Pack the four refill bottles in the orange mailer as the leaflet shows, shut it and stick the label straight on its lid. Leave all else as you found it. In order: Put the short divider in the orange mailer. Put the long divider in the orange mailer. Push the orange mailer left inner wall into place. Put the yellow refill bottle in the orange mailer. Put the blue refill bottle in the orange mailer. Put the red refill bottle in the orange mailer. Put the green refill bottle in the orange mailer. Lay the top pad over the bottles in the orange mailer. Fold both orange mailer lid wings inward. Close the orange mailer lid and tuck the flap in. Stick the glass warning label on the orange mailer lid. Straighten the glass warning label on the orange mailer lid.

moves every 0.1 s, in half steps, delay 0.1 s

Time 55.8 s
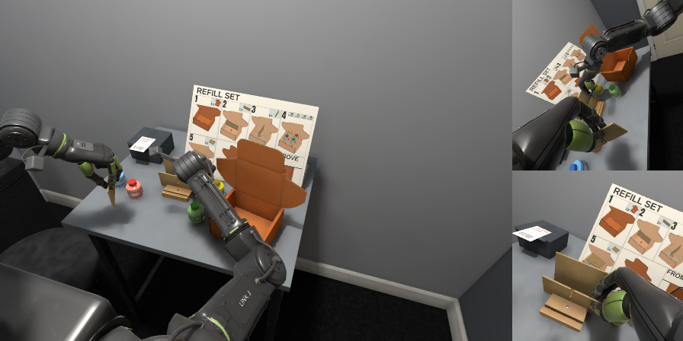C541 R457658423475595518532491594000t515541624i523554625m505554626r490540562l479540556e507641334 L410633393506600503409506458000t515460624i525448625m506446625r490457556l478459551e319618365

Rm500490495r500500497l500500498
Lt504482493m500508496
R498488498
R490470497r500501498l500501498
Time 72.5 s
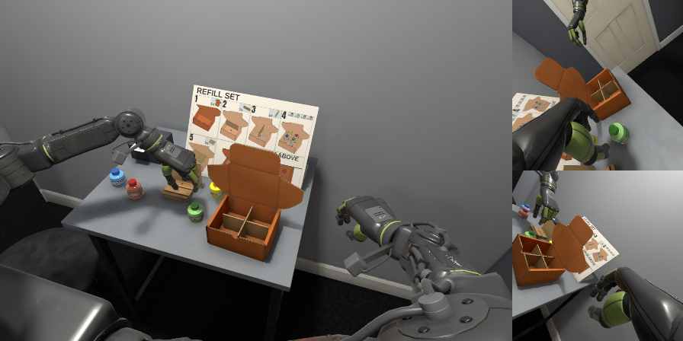C541 R555626353498592539473462588013t515533625i524561625m506561626r490540566l479539560e531549263 L456643403510599503403509524026t515482625i515426625m506457574r490460566l478461560e360614384

L492494563t500502500i500497500m500500501r500500501l501500500
L508500558504498501500
L532508547508498499500r500500501
R498498498 L548514537510498499500
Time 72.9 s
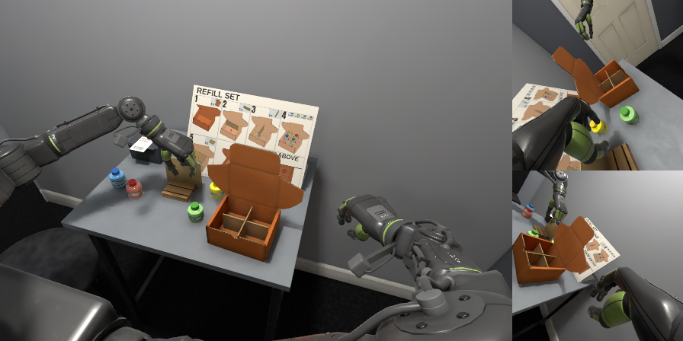C541 R555626353499592539471462588013t515533625i524561625m506561626r490540566l479539560e531549263 L454643417510599504403509524021t515479624i516428625m506457574r490460566l479461559e365612385

L555518524512498500500
L557516514514496500500
L554516507514496498500
L548512504512498498500
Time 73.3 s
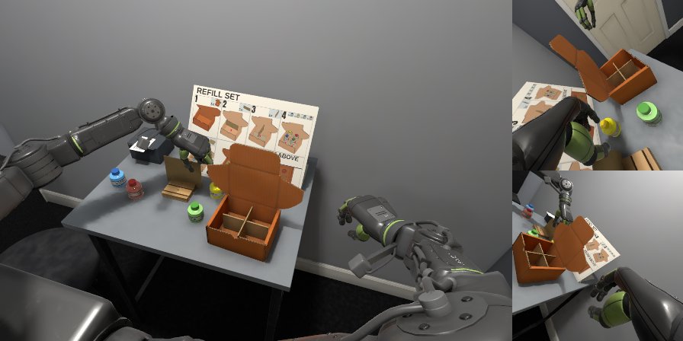C541 R555626353499592539471462588013t515533625i524561625m506561626r490540566l479539560e531549263 L465647423509599512403507523024t515481624i516426625m506457574r490460566l479461559e378612384

L540512503510498499500
L528506500506498499500
L512502500
hold
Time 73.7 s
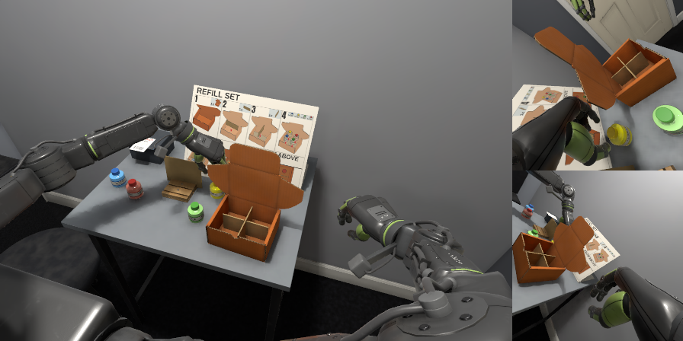C541 R555626353499592539471462588013t515533625i524561625m506561626r490540566l479539560e531549262 L475649425510598518402506521024t515481624i516426625m506457574r490460566l479461559e385612383

hold
hold
L498518498502500500500e498502500
L498538498
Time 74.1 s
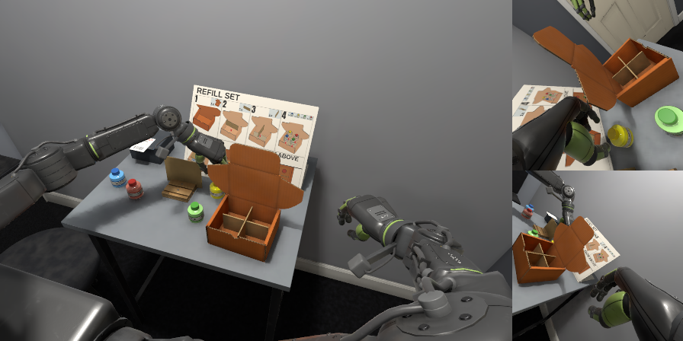C541 R555626353499592539471462588013t515533625i524561625m506561626r490540566l479539560e531549262 L475649425510598519403506521024t515481624i516426625m506457574r490460566l479461559e385613383

L498542498502500498500
L498536500
L498520498
L498504498
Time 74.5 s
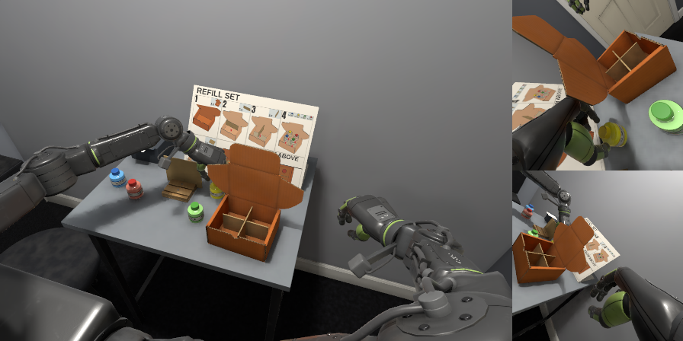C541 R555626353499592539471462588013t515533625i524561625m506561626r490540566l479539560e531549263 L475658425510597520402506521024t515481624i516426625m506457574r490460566l479461559e384616383

L498496498
Lt500494500i500504500
Lt500488500i500510500
Lt500488500
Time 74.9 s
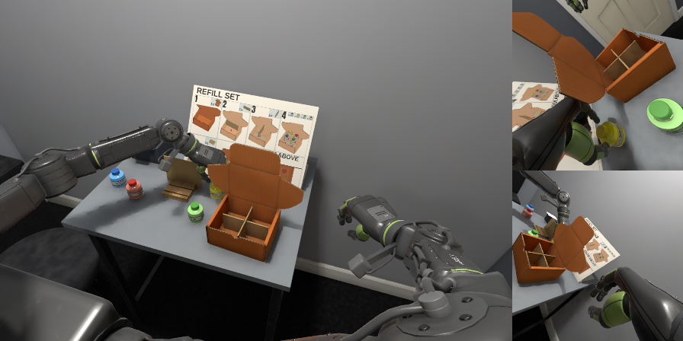C541 R555626353499592539471462588013t515533625i524561625m506561626r490540566l479539560e531549262 L475659425510597520403506521021t515478624i516428625m506457574r490460566l479461559e384617382

Lt500491500i500510500
Lt500496499i500503499m500500499r500500499
Lt500489496i501510497m500500497r500500497l500500498
Lt502481493i503517494
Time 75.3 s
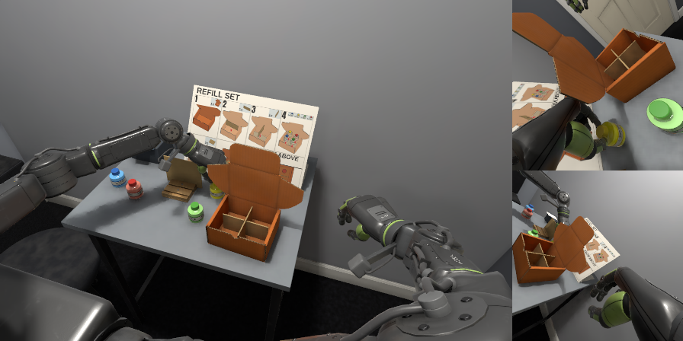C541 R555626353499592539471462588013t515533625i524561625m506561626r490540566l479539560e531549263 L475659425510597520403506521010t515471625i515435625m506457574r490460566l479461559e384617382

Li503518494m500500497r500500497l501500497
Lt502481494i503519494m500500497r500500497
Li502519493m500500497r500500497l501499498
Lm500500497r500500497l500500498
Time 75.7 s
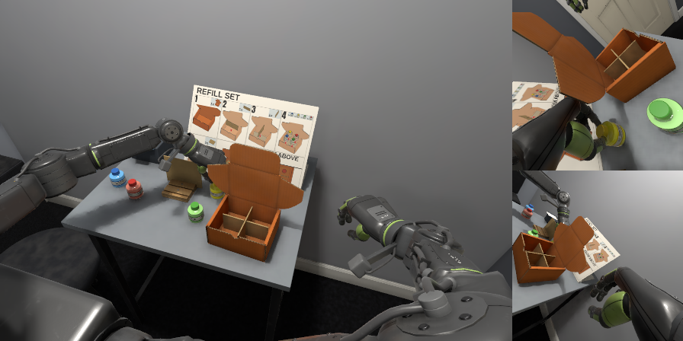C541 R555626353499592539471462588013t515533625i524561625m506561626r490540566l479539560e531549263 L475659425510597520403506521008t515469624i516436625m506457570r490460562l479461556e384617382

Lm500500497r500500497l500500498
hold
L496492497m500500497r500499497l500499498
L496470499
L492442499502498500500m500500497l500499498
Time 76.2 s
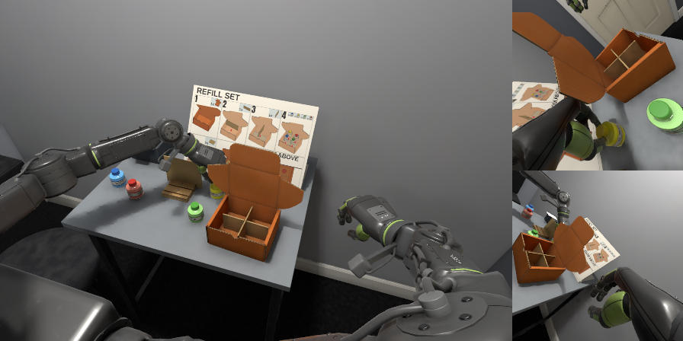C541 R555626353499592539471462588013t515533625i524561625m506561626r490540566l479539560e531549262 L475659425510597520403506521008t515469624i515436625m506457566r490460559l479460553e384617383

L482418498506492499500
L471404494512488500500m500499498r499499499l500499499
L463398491514484498500e450444511
L460400483516482498500
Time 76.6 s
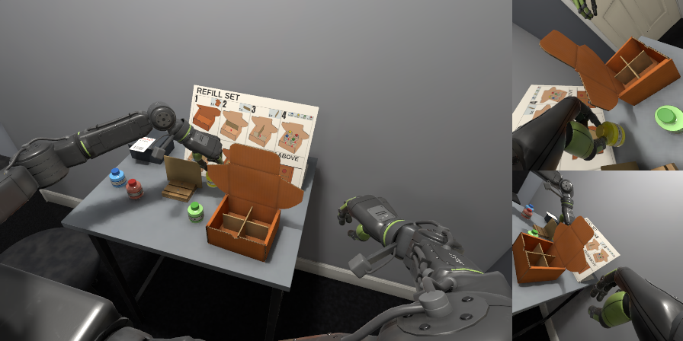C541 R555626353499592539471462588013t515533625i524561625m506561626r490540566l479539560e531549262 L472643425510596525402505517008t515469624i515436625m507456563r490459557l479459552e379610384

L454408470518480498500m500499500r500498499
L452422451518480498500
L459452430514484498500
L473486412510490499500
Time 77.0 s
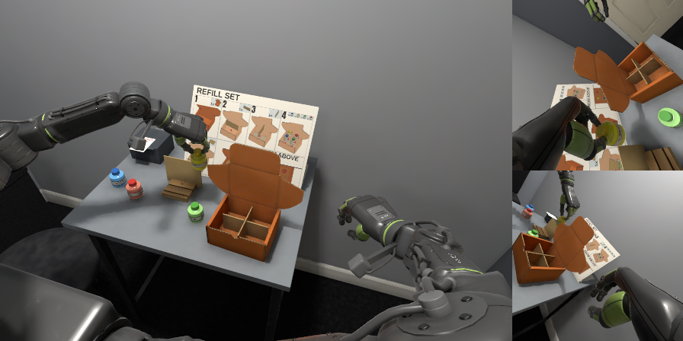C541 R555626353499592539471462588013t515533625i524561625m506561626r490540566l479539560e531549262 L463624419507592539400506504008t515469624i515436625m507455563r490457556l478459551e365599385

L506522412504494501500
L539542422
L569548439e562510504
L583542455
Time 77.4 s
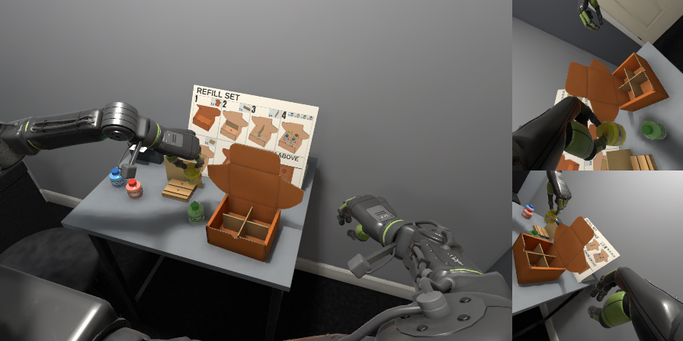C541 R555626353499592539471462588013t515533625i524561625m506561626r490540566l479539560e531549263 L464626401505590543400506499009t515469624i515436625m507455563r490457556l478459551e364599385

L591532468
L594526478500500498500
L580518487
L562510492
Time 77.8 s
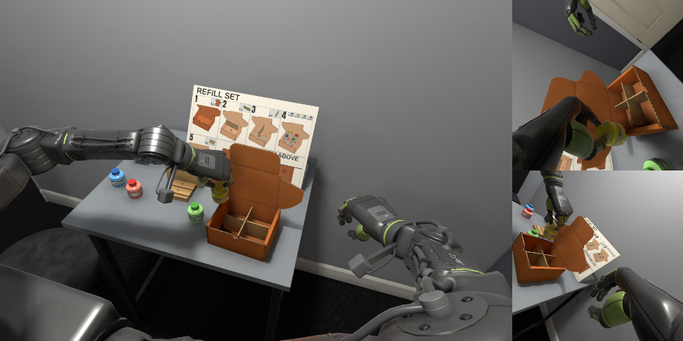C541 R555626353499592539471462588013t515533625i524561625m506561626r490540566l479539560e531549263 L483635394504590543400505499009t515469624i515436625m507455563r490457556l478459551e382601384

L533502496
hold
hold
hold
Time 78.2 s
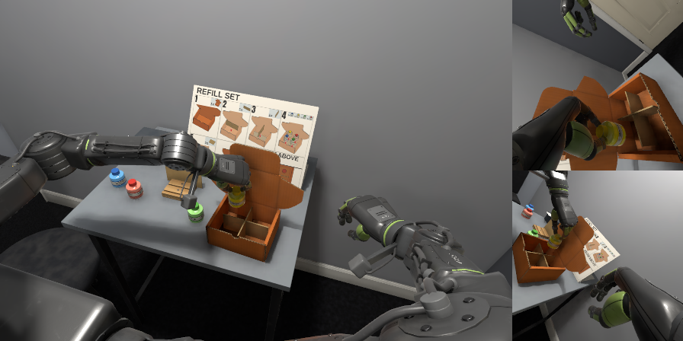C541 R555626353499592539471462588013t515533625i524561625m506561626r490540566l479539560e531549263 L492636393505590543400506499009t515469624i515436625m507455563r490457556l478459551e391602382

hold
hold
L500518498
L499542496500500502500
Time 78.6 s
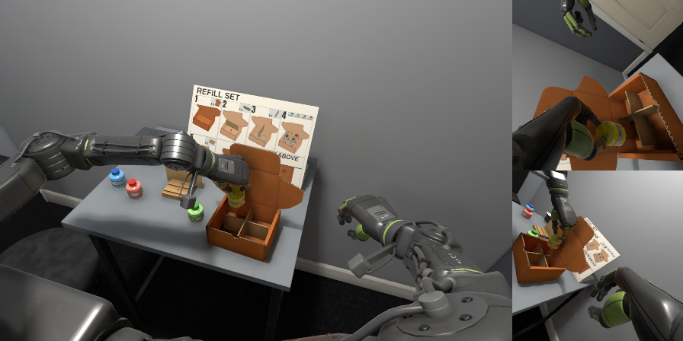C541 R555626353499592539471462588013t515533625i524561625m506561626r490540566l479539560e531549263 L492636393505590543400506499009t515469624i515436625m507455563r490457556l478459551e391602382

L499554496
L498556498e502524498
L498552500
L498546500
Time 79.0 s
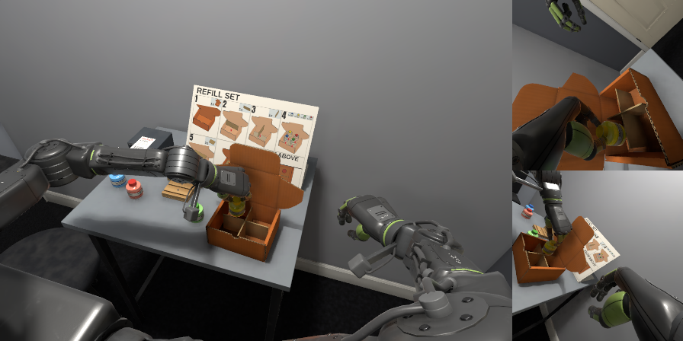C541 R555626353499592539471462588013t515533625i524561625m506561626r490540566l479539560e531549263 L492647393504590543400505499009t515469624i515436625m507455563r490457556l478459551e391607382

L498536498
L498528498t500485496i502514496
L496514499t500495499i501505499
L496504499t500501500i500499500
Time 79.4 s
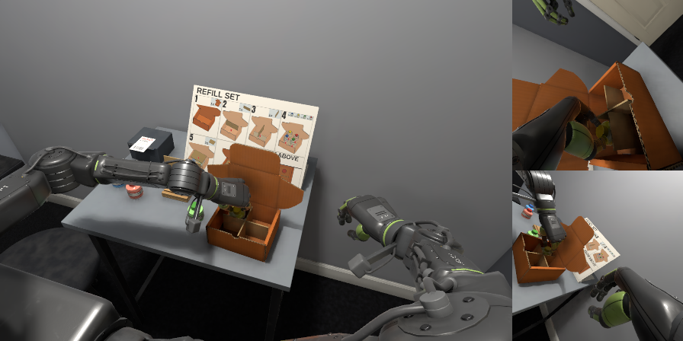C541 R555626353499592539471462588013t515533625i524561625m506561626r490540566l479539560e531549263 L493656393504590543400505499009t515469624i515436625m507455563r490457556l478459551e391612382

Lt500503500i500497500
L498496498t500503500i500497500
hold
Lt500503500m500501503r500501502l500501502
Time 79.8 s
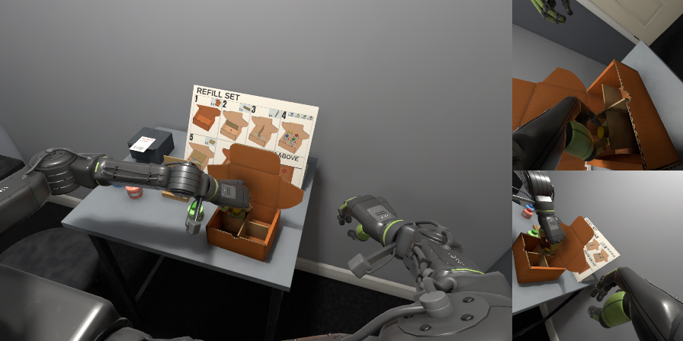C541 R555626353499592539471462588013t515533625i524561625m506561626r490540566l479539560e531549263 L492657393504590543400505499013t515472624i515433625m507455563r490457556l478459551e391613382

Lm500501507r500503503l500501504
Li500499500m500502507r500502506l500501503
Lm500501507r500501503l501501505
Lt500501500m500500505r500500502
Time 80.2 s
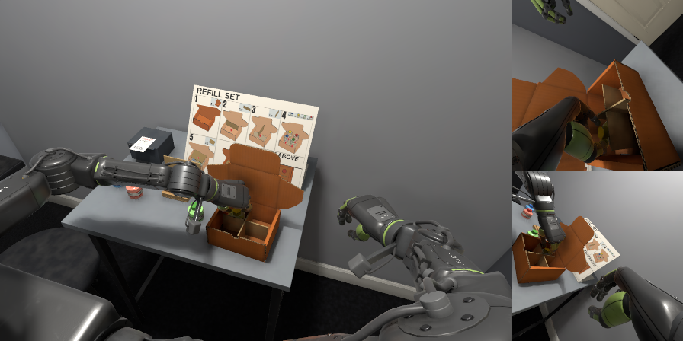C541 R555626353499592539471462588013t515533625i524561625m506561626r490540566l479539560e531549263 L492657393504590543400505499015t515475624i515432625m507456569r490459559l478460554e391613382

Lm500500502r500500502l501501504
Lm500500502l500500502
L498494500r500500502
L496472499r500500502l500500501
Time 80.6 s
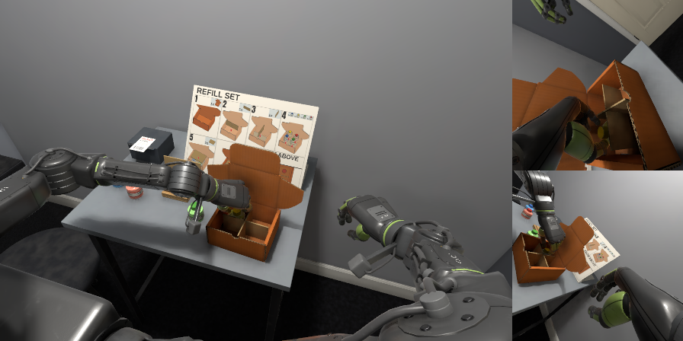C541 R555626353499592539471462588013t515533625i524561625m506561626r490540566l479539560e531549263 L492657393504590543400505499016t515475624i515431625m507457573r490460563l479461559e391613382

L490450499t500505500i500495500r500500502
L465444503r500500502
L438452510r500500502
L413470519e419480515
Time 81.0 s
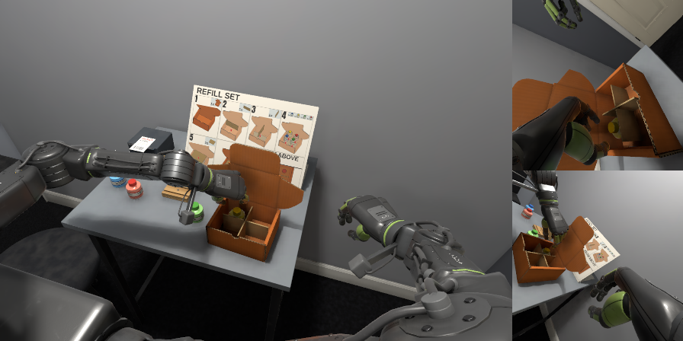C541 R555626353499592539471462588013t515533625i524561625m506561626r490540566l479539560e531549263 L488648394504590543400505499022t515479624i515427625m507457574r490460565l478461560e388609383

L398486525
L393498532
L394500536498500500500
L395502543494498499500
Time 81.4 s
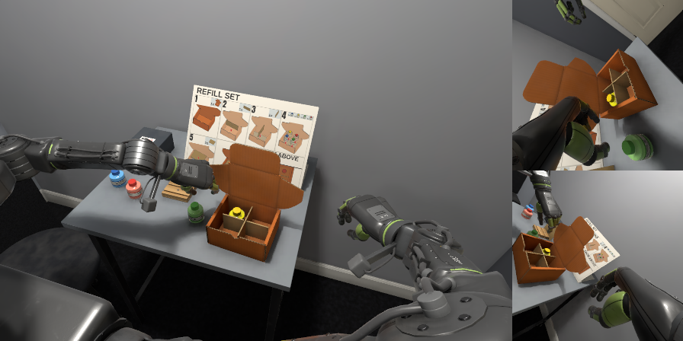C541 R555626353499592539471462588013t515533625i524561625m506561626r490540566l479539560e531549263 L467645400505590543400506499023t515480624i515426625m507457574r490460566l479461560e368607385

L397500545492496501500
L399500547492496501500e410496478
Re502500502 L401502547492496499500e417494475
L400504551490496499500
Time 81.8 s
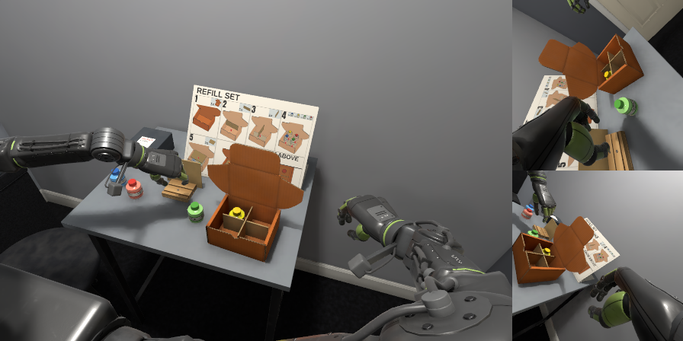C541 R555626353499592539471462588013t515533625i524561625m506561626r490540566l479539560e532549263 L445645410504592539400506496024t515480624i515426625m507457574r490460566l479461560e347607382

L400506551488496500500
L400500551490496499500
L400506551490496499500
L400506551488496500500
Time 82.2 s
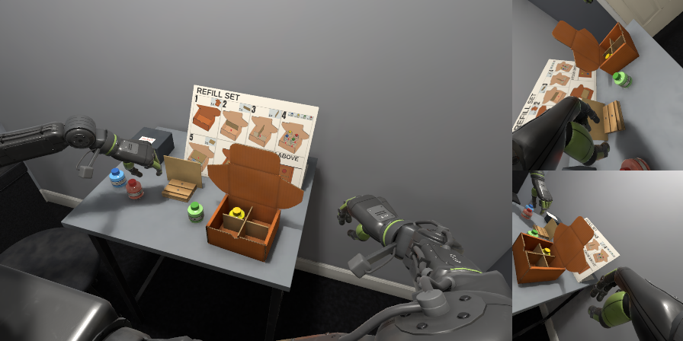C541 R555626353499592539471462588013t515533625i524561625m506561626r490540566l479539560e531549263 L423647421504595532401507492024t515480624i515426625m507457574r490460566l479461560e331608375

L403506550488496500500
L403508548490496499500e470500480
L405510544490496499500e471498478
L419506536492496499500
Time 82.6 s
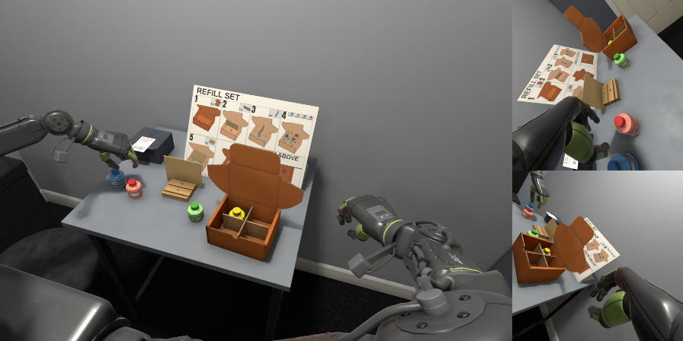C541 R555626353499592539471462588013t515533625i524561625m506561626r490540566l479539560e531549263 L403649431504597524401507489024t515480624i515426625m507457574r490460566l479461560e322609370

L440506524
L468502514498500502500
hold
L500498498
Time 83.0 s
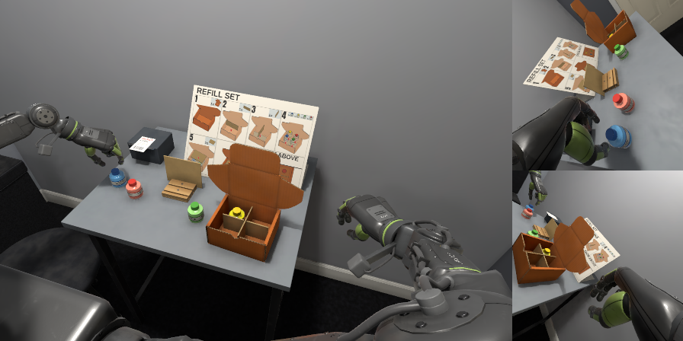C541 R555626353499592539471462588013t515533625i524561625m506561626r490540566l479539560e531549263 L392650436504598521401506488024t515480624i515426625m507457574r490460566l479461560e320609368

hold
L498498498
hold
L498508500
L498524502502498500500
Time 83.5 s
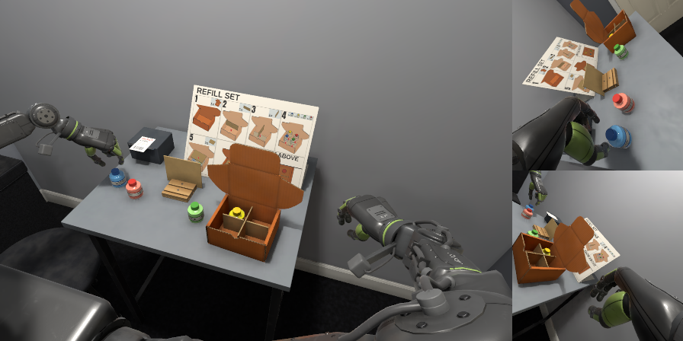C541 R555626353499592539471462588013t515533625i524561625m506561626r490540566l479539560e531549263 L392651436503598521401506488024t515480624i515426625m507457574r490460566l479461560e320609368

L498536502
L498536500
L500524498502500500500
L500510498
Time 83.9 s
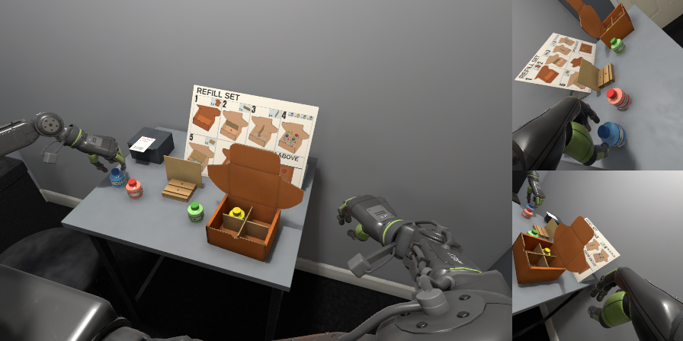C541 R555626353499592539471462588013t515533625i524561625m506561626r490540566l479539560e531549263 L392658437503598522401506487024t515480624i515426625m507457574r490460566l479461560e320612367

hold
hold
Lt500488500i500511500
hold
Lt500488500i500511500
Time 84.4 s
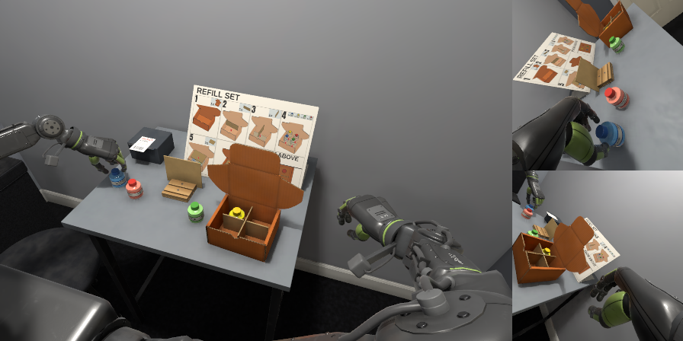C541 R555626353499592539471462588013t515533625i524561625m506561626r490540566l479539560e531549263 L392659436502597522401506487021t515479624i515428625m507457574r490460566l479461560e320612367

Lt500498499i500503499
Lt501492497i501509497m500499498r500500498l500500498
Lt502484494i503517494m500500497r500500497l501500497
Lt502481494i503518494m500500497
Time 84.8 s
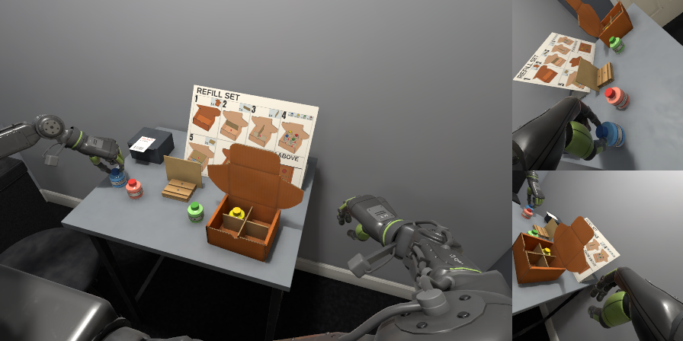C541 R555626353499592539471462588013t515533625i524561625m506561626r490540566l479539560e531549263 L392659436502597522401506487010t515471624i515436625m507457574r490460566l478461559e320612367

Lt502481494i503519494m500500497r500500497l501499497
Lt502481494m500500497r500500497
Lm500500497l500500498
Lm500500497r500500497l500500498
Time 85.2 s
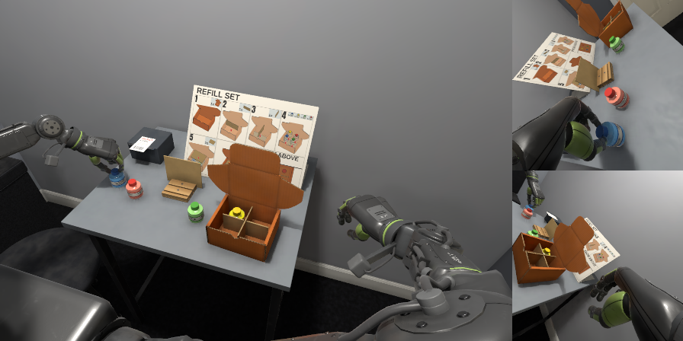C541 R555626353499592539471462588013t515533625i524561625m506561626r490540566l479539560e531549263 L392659437502597522401506487008t515470624i515437625m507456569r490460561l479460555e320612367

L500482498
L501458496m500500497r500499497l500499498
L512432489
L527414479m500500497r500499498l500499498
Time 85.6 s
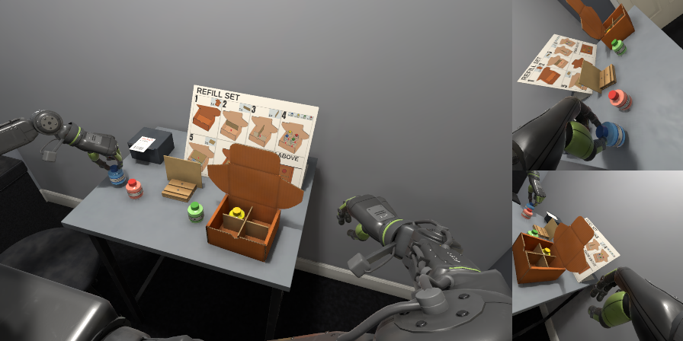C541 R555626353499592539471462588013t515533625i524561625m506561626r490540566l479539560e531549263 L392653436503597522401506487008t515470624i515437625m507456566r490459558l479460553e320611367

L544408472e511462512
L555414467m500499498r499499498
L566430460
L577448454
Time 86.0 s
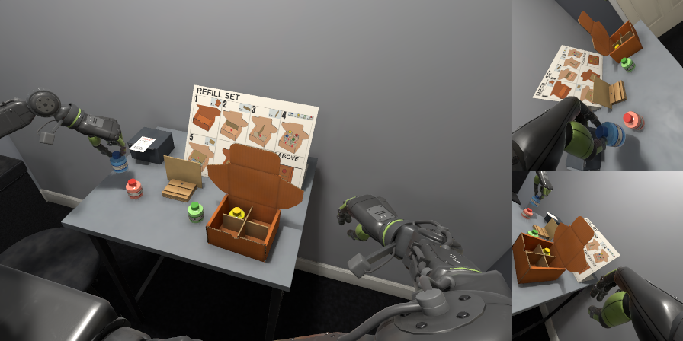C541 R555626353499592539471462588013t515533625i524561625m506561626r490540566l479539560e531549263 L402635430503597522401506487008t515470624i515437625m507456563r490458557l478459551e322604370

L584466449
L588482445
L590494445e543482524
L590498445e547484524
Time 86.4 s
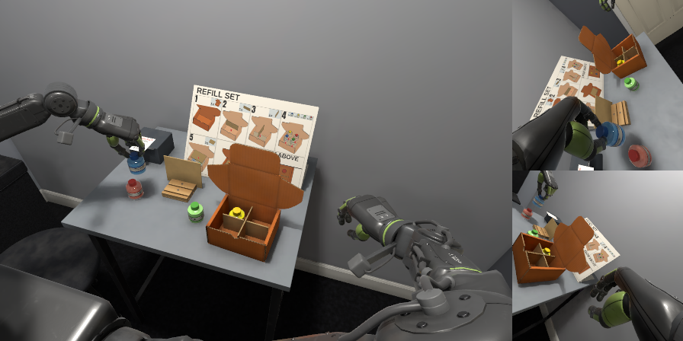C541 R555626353499592539471462588013t515533625i524561625m506561626r490540566l479539560e531549263 L421630419503598522401506487009t515470624i515437625m507455563r490458556l478459551e329601375

L590496445e555486526
L590496445
L590498445502500500500
L590496445
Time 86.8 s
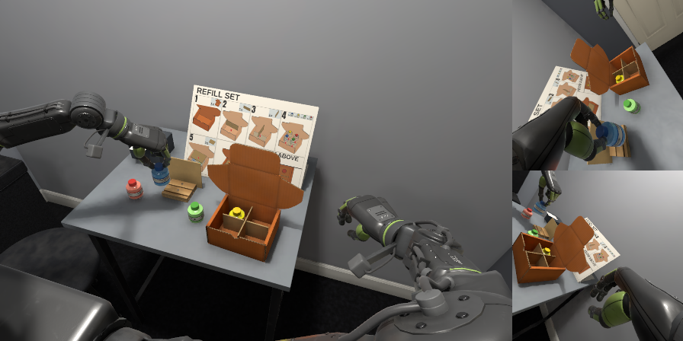C541 R555626353499592539471462588013t515533625i524561625m506561626r490540566l479539560e531549263 L441630408503598522401505487009t515470624i515437625m507455563r490458556l478459551e341597380

L588498445
L588498445
L588500447500500498500e586486509
L590504447e590484504
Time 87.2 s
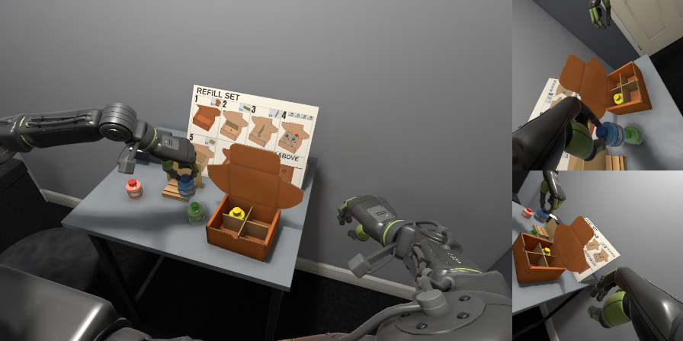C541 R555626353499592539471462588013t515533625i524561625m506561626r490540566l479539560e531549263 L461630396502598522401505487009t515470624i515437625m507455563r490458556l478459551e359595384

L588512447
L586520447
L575524453
L557526463
